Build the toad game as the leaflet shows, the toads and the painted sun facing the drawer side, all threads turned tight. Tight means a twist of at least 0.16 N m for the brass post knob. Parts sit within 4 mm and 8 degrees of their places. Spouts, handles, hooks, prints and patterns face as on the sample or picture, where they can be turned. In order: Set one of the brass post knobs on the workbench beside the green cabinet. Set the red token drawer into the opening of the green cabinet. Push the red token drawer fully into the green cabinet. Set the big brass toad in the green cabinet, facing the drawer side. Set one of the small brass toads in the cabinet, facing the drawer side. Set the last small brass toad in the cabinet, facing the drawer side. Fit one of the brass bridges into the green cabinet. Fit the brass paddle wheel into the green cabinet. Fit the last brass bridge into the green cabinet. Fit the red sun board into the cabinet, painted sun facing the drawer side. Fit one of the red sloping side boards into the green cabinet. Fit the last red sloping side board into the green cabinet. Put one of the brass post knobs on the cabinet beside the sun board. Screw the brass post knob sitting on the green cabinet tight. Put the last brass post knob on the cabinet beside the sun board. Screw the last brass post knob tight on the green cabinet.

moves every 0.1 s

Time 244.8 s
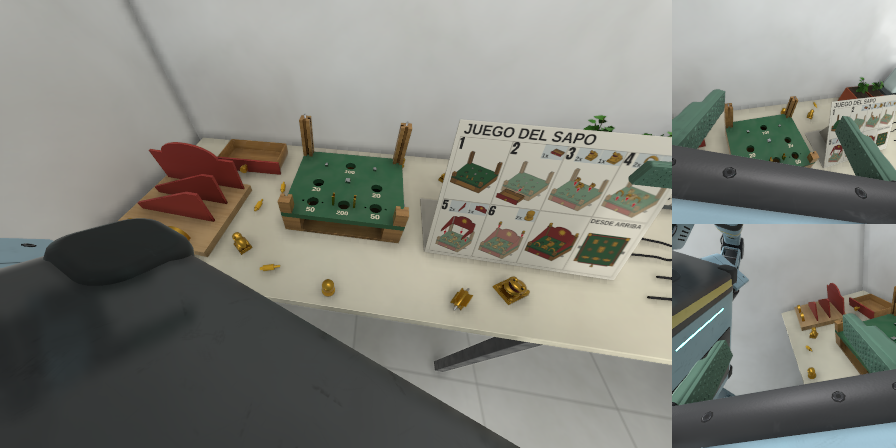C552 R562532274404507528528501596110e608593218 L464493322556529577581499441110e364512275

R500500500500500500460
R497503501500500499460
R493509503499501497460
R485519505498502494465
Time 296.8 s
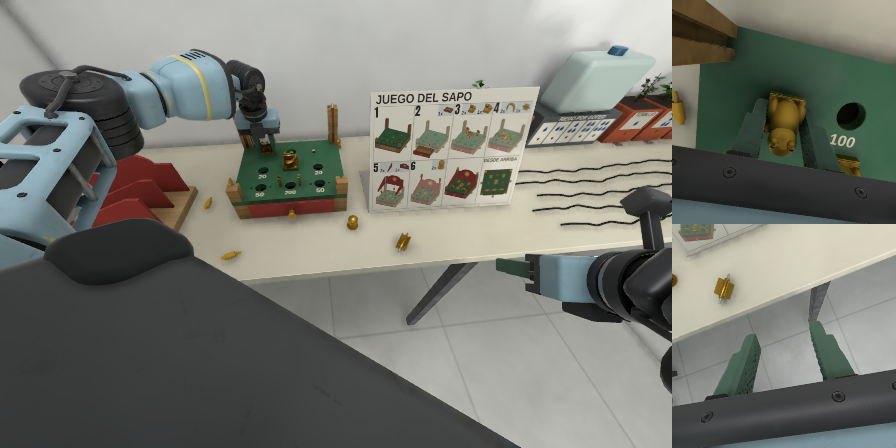C551 R573582292503582557600500494049e616583217 L445606407498598518599500510032e413539329

hold
L497504501
L498504502
L499504503
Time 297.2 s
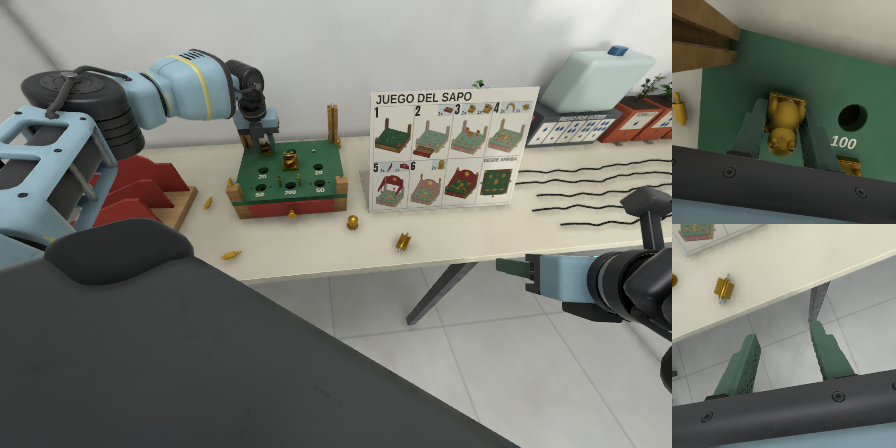C551 R573582292503582557600500494049e616583217 L444606408498598517599500510032e413539329

L500504502
L501504500
L502504500
L503503499
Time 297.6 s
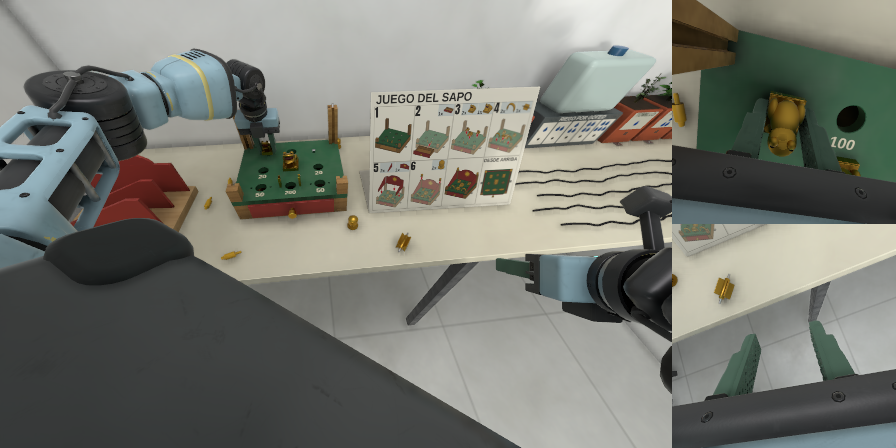C551 R573582292503582557600500494049e616583217 L445606408498598517599500510032e414539330

hold
L500504499
L499504498
hold
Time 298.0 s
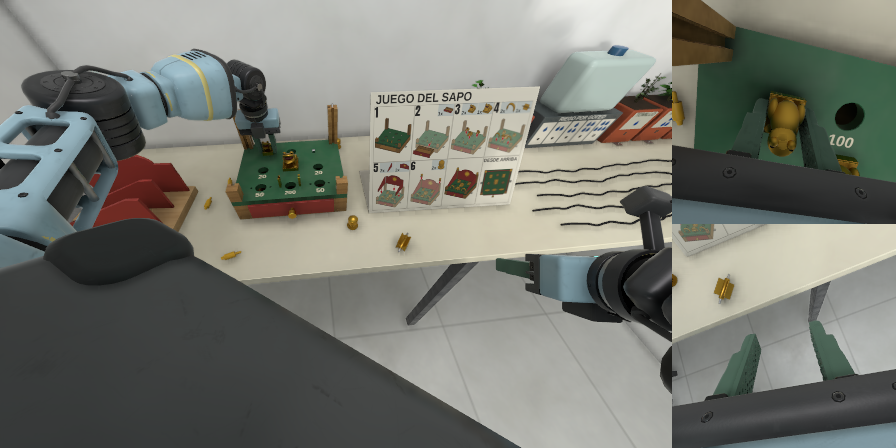C551 R573582292503582557600500494049e616583217 L445606407498598518599500510032e413539329

L499503498
L498504498
L497504499
L496503499
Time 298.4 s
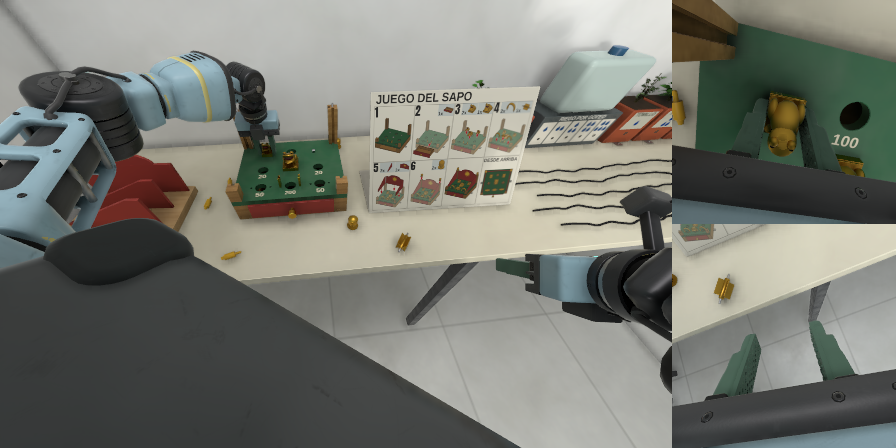C552 R573582292503582557600500494049e616582217 L445607407498598517599500510032e412539329

L500500501
L500501500
L501503500
L500505500
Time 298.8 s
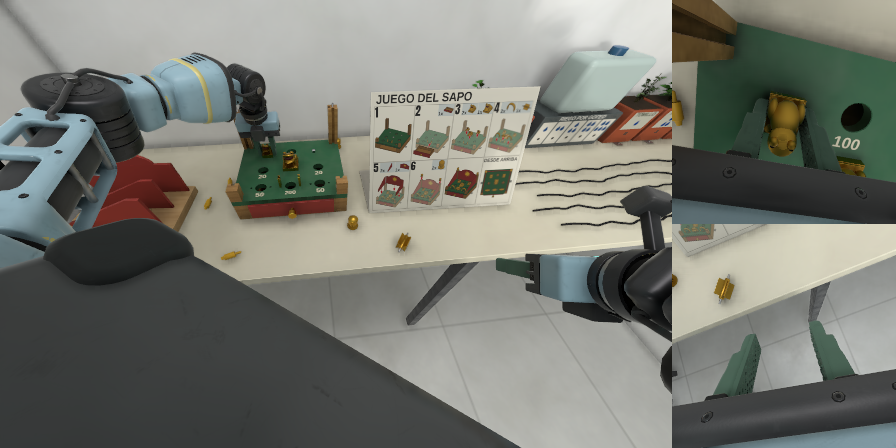C552 R573582292503582557600500494049e616582217 L445608407498598517599500510032e412540329

L500506501
L500507500
L500508500
L500509500
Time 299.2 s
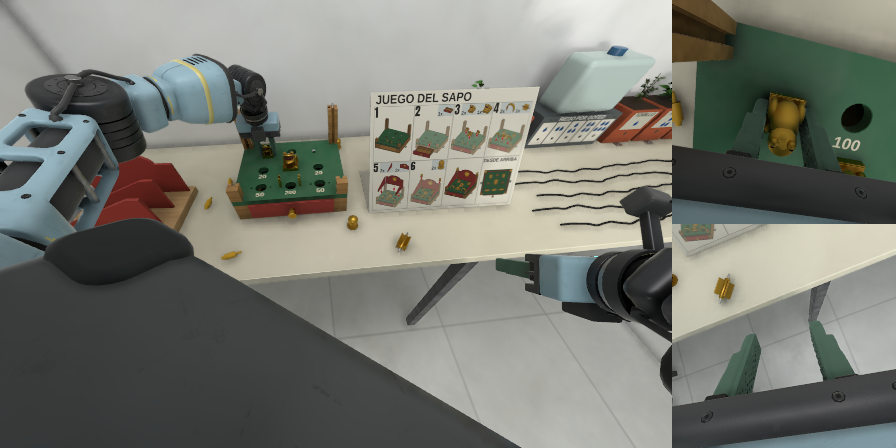C551 R573582292503582557600500494049e616583218 L445608407498598517599500510032e413540330

L500509500499500501500
L499508500
L499507500499500501500
L499507500498500501500
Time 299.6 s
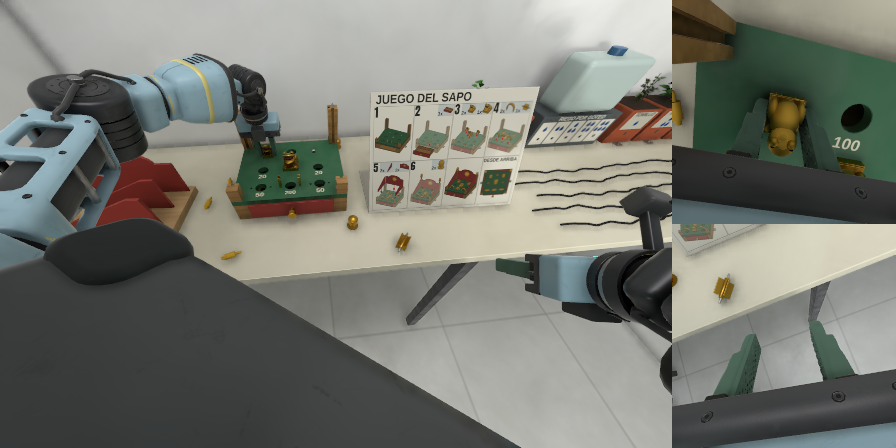C551 R573582292503582557600500494049e616583218 L445608407498599517599500510032e413540330

L500500501500500500500
hold
hold
hold
hold
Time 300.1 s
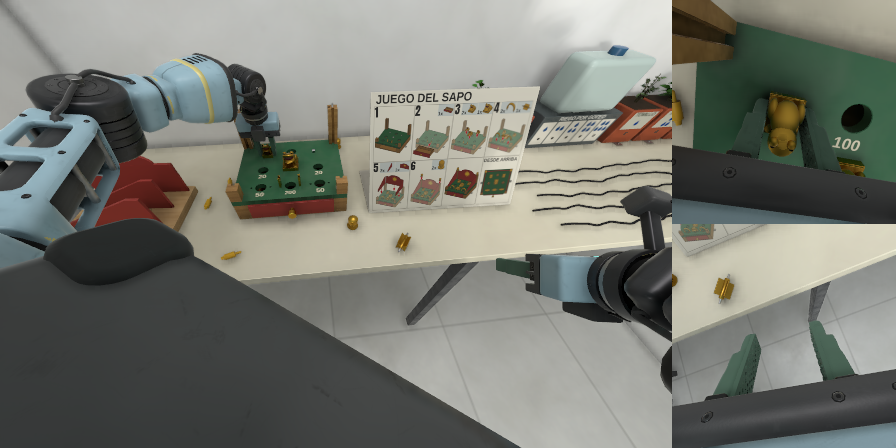C551 R573582292503582557600500494049e616582217 L445608407498599516599500511032e413540329

L500501501500500500522
hold
hold
R500501500
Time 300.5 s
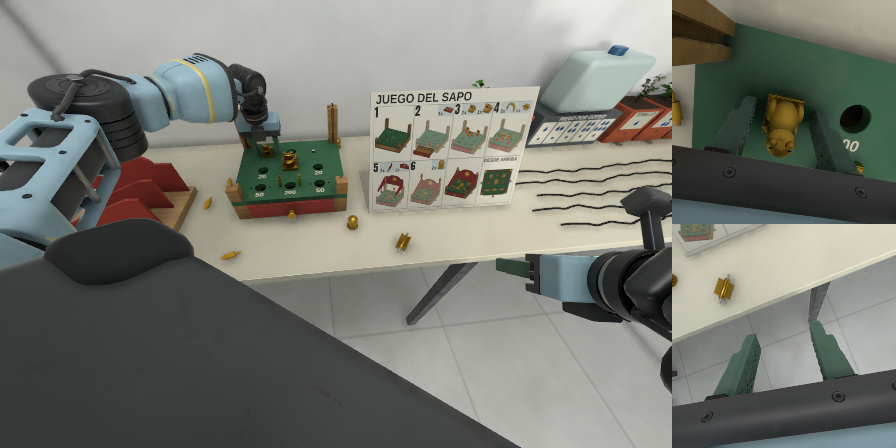C552 R573582292503582557600500494049e616582217 L445608407498599516599500511054e413540329

hold
L499497500
L499492499
L501482497
L502474495501501500500
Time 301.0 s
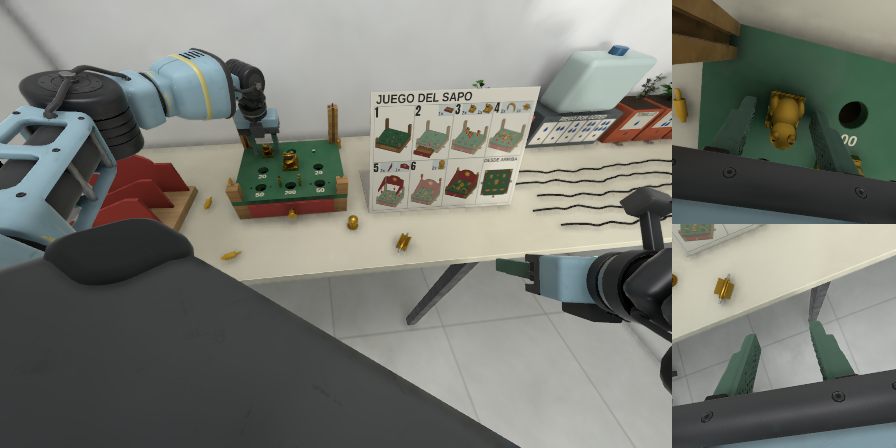C552 R573583292503582557600500494049e616583217 L445604406498599516599500510054e412539329

L504468491504504500500
L507465485508507500500
L511464478511509500500
L514465474514512500500
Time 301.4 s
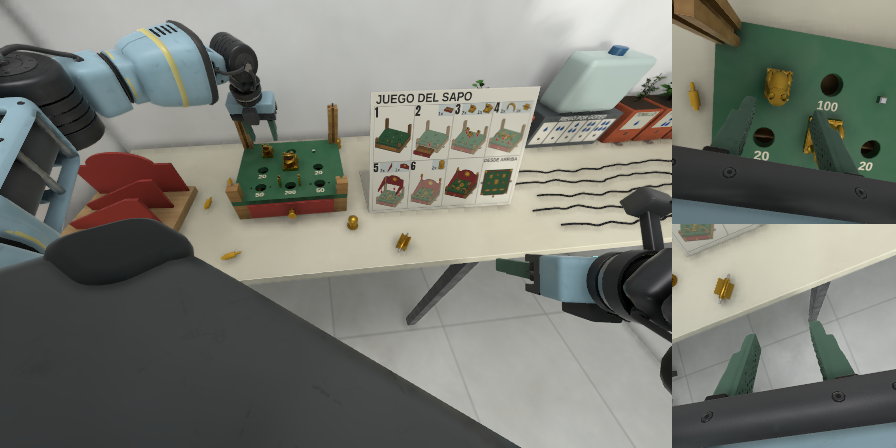C552 R573583292503582557600500494049e616583217 L448590400500596527600500501054e401532324

L517464471516514499500
L519463469517515498500
L519464469517515498500
L518466471515514497500
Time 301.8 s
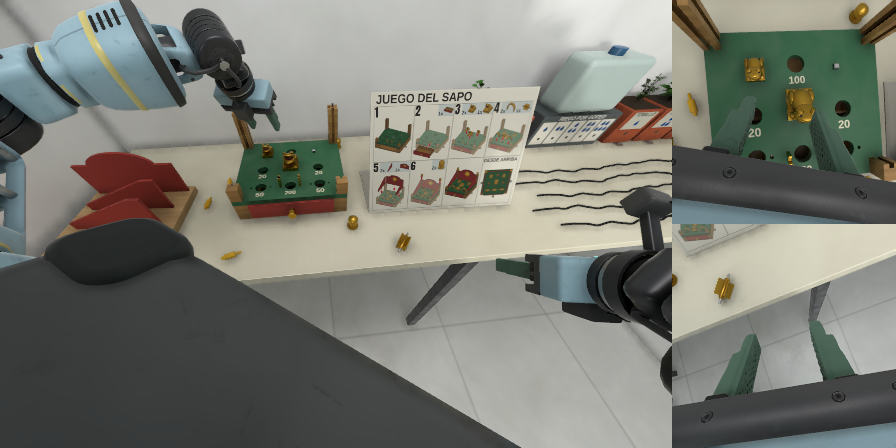C552 R573583292503582557600500494049e616583217 L455573387510586550598500480054e387531315

L514474477511511497500
L509484486507507498500e490499491
L505492493503504499500e495497495
hold
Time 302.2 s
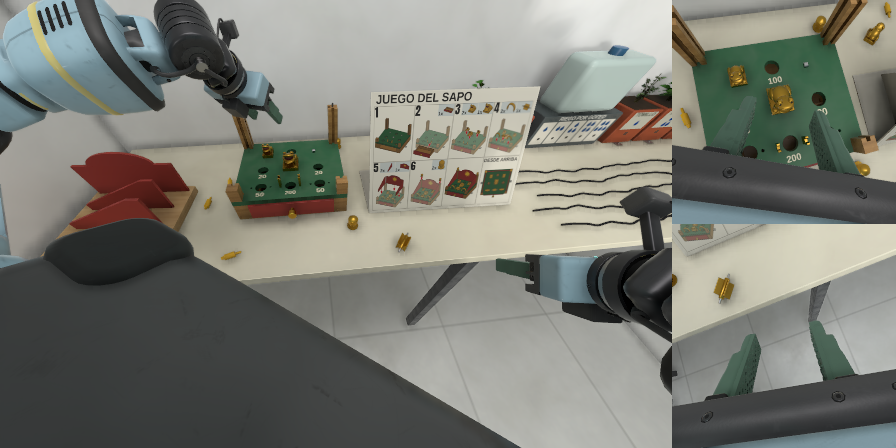C552 R573582292503582557600500494049e616583217 L460565380519579558595500468054e382531311

L500500500500500500500
hold
L500501500
B503500500
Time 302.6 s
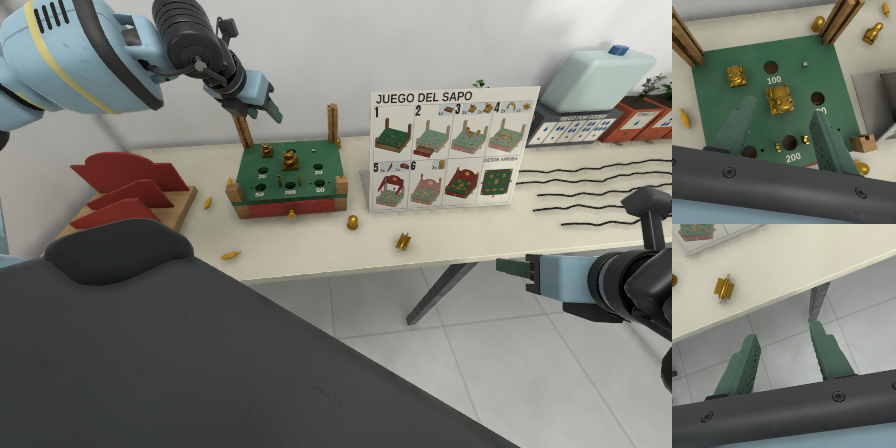C552 R573582292503582557600500494049e616582217 L460565380519579559595500468054e382531311

B511499500
B523497500
B535496500
B545495500
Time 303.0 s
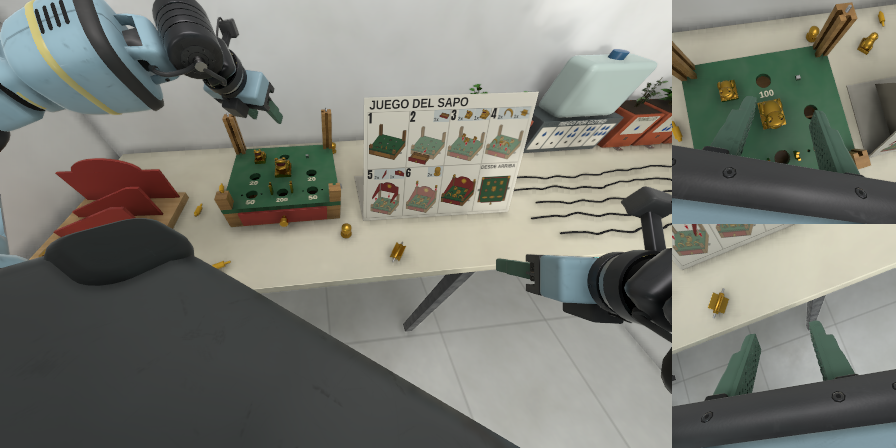C551 R573582292504582558600500494049e615583215 L460565380520579559595500468054e381531309

B552494500
B558494500
B563493500
B565493499
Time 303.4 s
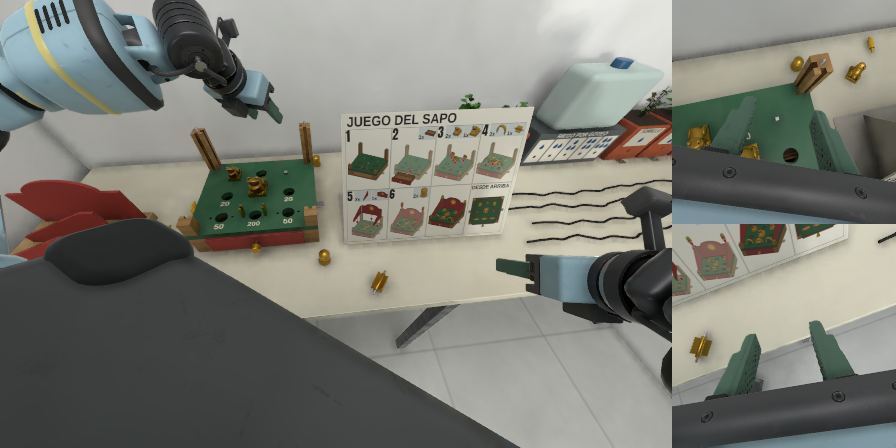C551 R573582292504582557600500494049e614582214 L460565380519579558595500468054e380531308

B565493499
B563493500
B559493500
B553494500
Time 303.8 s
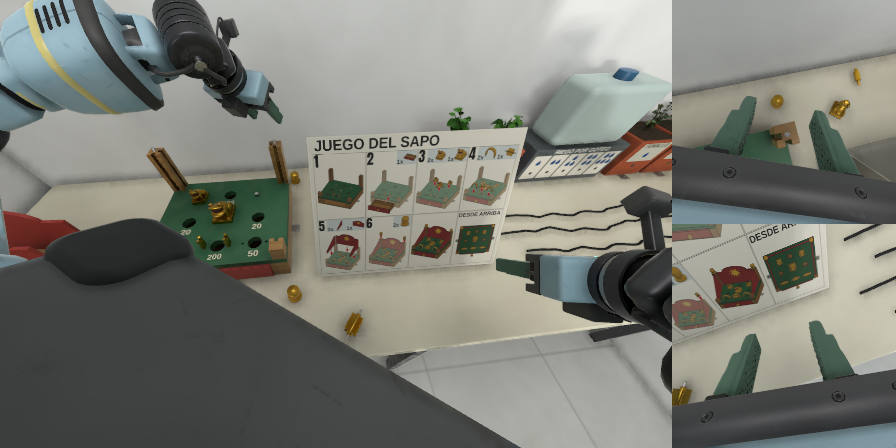C552 R573582292503582557600500494049e614582214 L460565380519579558595500468054e380531308

B545495500
B535496500
B525498500
B514499500
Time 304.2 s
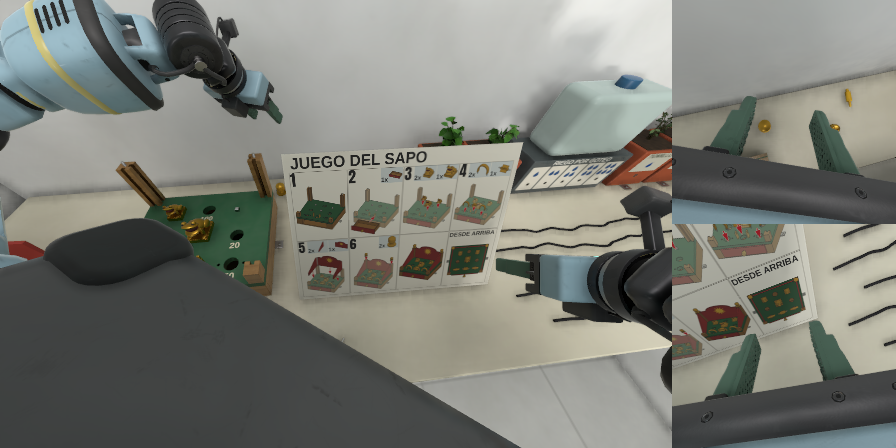C552 R573583292503582557600500494049e615582216 L460565380519579558595500468054e381531310

hold
hold
hold
hold
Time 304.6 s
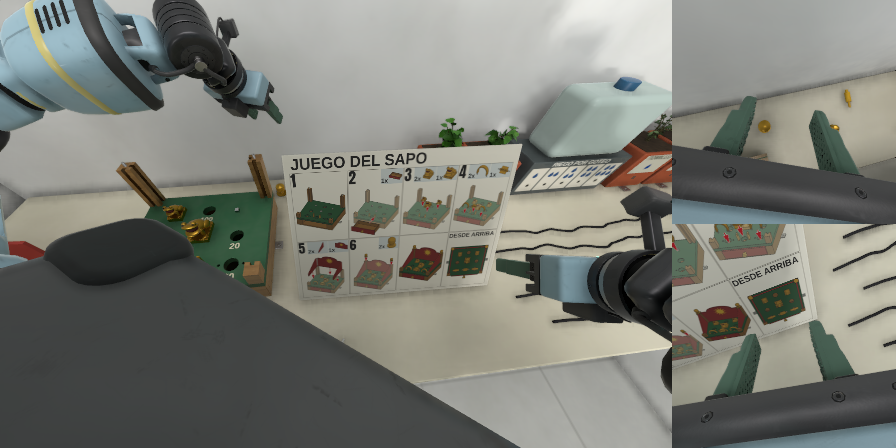C551 R573582292503582557600500494049e616583217 L460565380519579558595500468054e382531311

hold
hold
hold
L502501498500504500500
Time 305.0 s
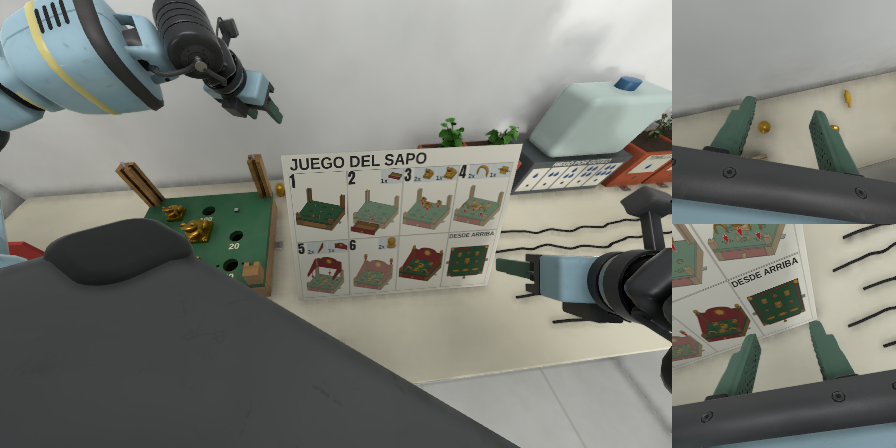C552 R573582292503582557600500494049e616582217 L460565380519579558595500468054e382531311

L504503496499509501509
L507507493497515501500
L511509490496522502500
L513511487496527502500
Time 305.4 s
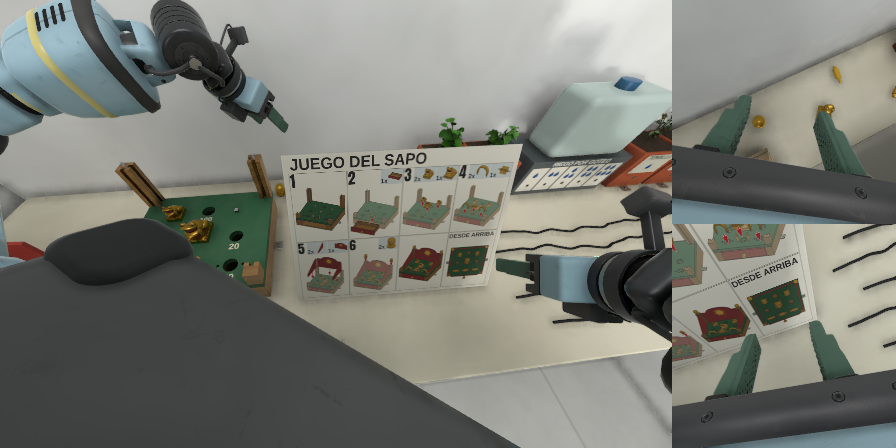C552 R573582292503582557600500494049e616582217 L464568376532582548582501443063e381532310

L513512486496529503500
L513512486497529503500
L513512485497530504500
L512512485497530504500e507497505
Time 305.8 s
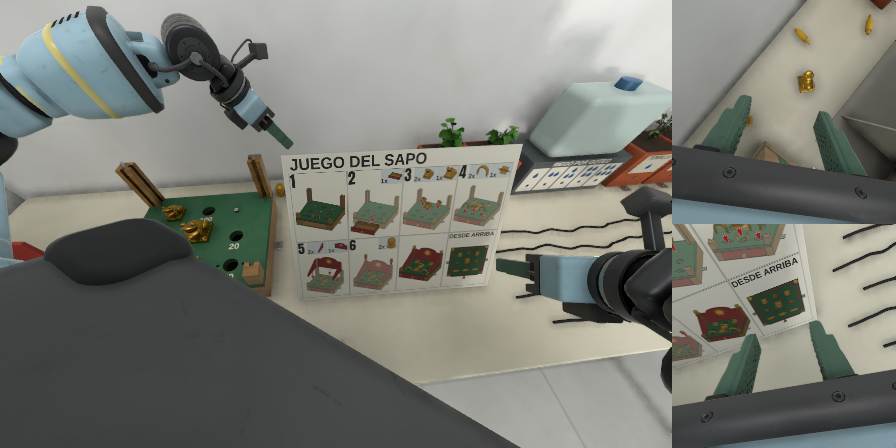C552 R573582292503582557600500494049e616582217 L469573370544586526550500414063e382533311

L512511485498530504500
L512510486499530505500
L513509487499530505500
L514507490499529505500
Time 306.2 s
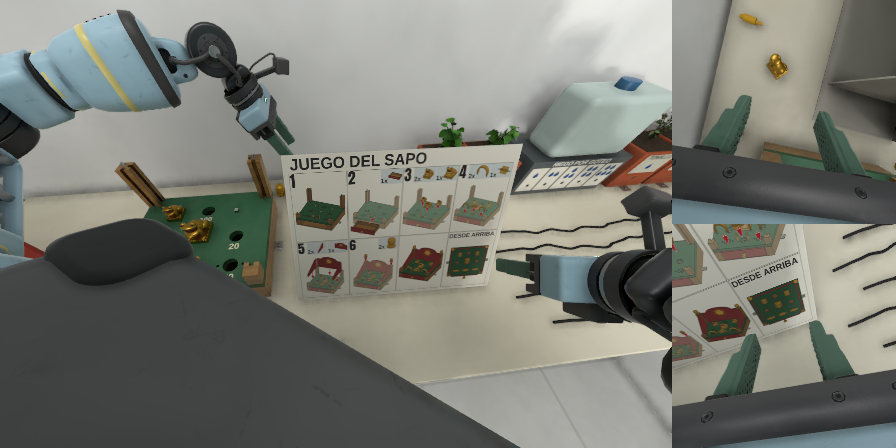C552 R573582292503582557600500494049e616582217 L475578364545589504508500400063e387532315

L515504492500529505500
L516502494501530505500
L517502495501530505500
L516503497502529505500e531494515
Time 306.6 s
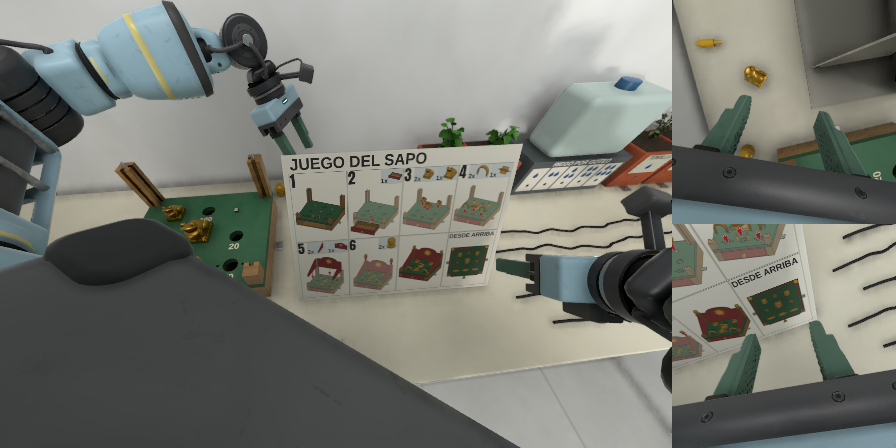C552 R573582292504582557600500494049e616582217 L482579361536592486464500407063e398531322

L513506499502529505500e529494513
L510510501503529504500
L508514504503529504500
L507515505504530504500
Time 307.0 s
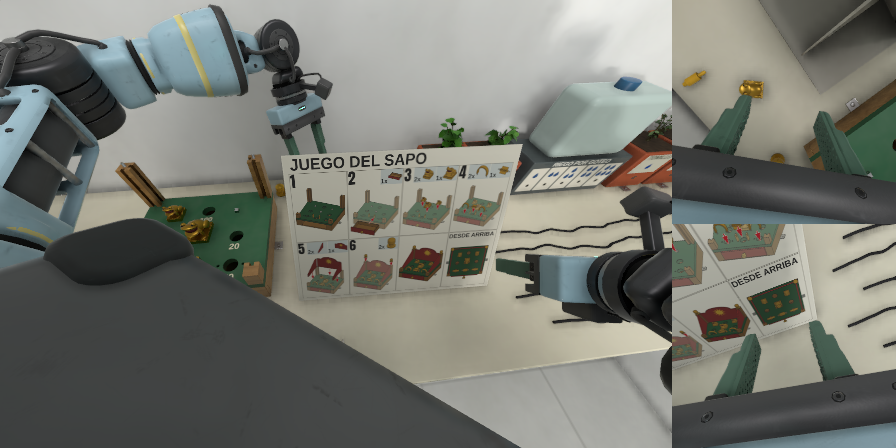C552 R573582292504582557600500494049e616583217 L486584362522595477428500431063e411530328

L506516506504530503500
L506516506504529502500
L506516506505529502500
L506516506505530502500e522503505
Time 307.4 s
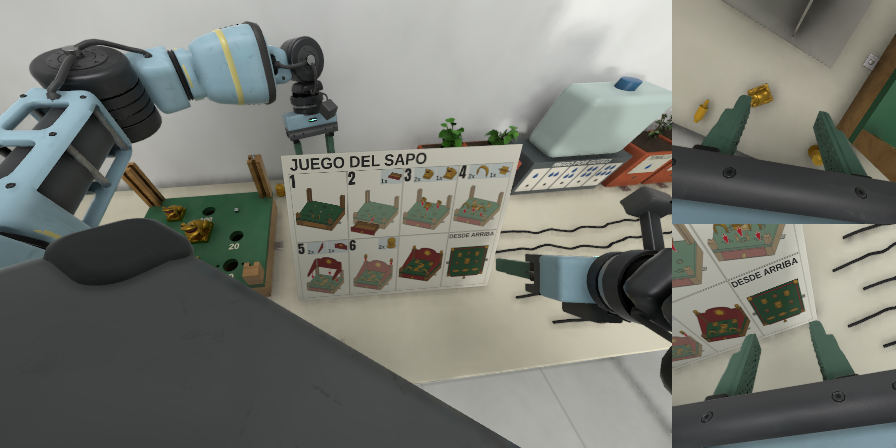C552 R573582292504582557600500494049e616582217 L489591365508597477405501469063e421533331

L507516507505530502500e522503504
L507516508505529501500e519504503
L507516507505529500500e515505502
L507517507505529499500e514504502
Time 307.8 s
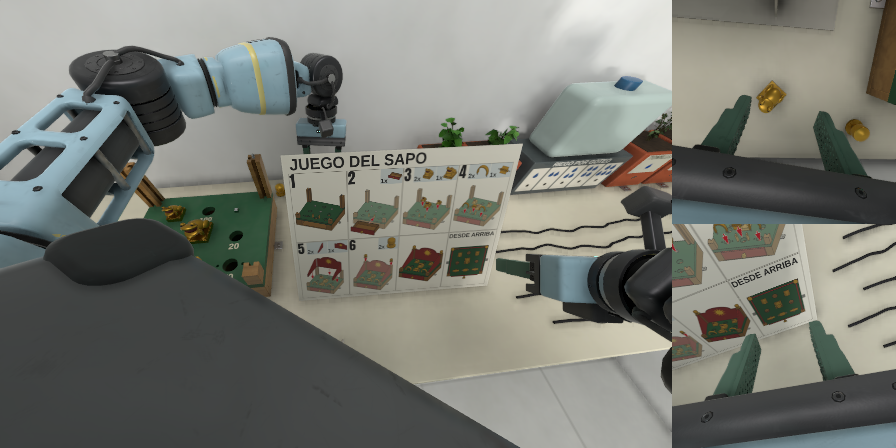C552 R573582292503582557600500494049e616582217 L491598368498598483401500513063e430535332

L508515508506529499500e511505501
L508516508505528499500e509506500
L506518506504525499500
L505517505503519498500
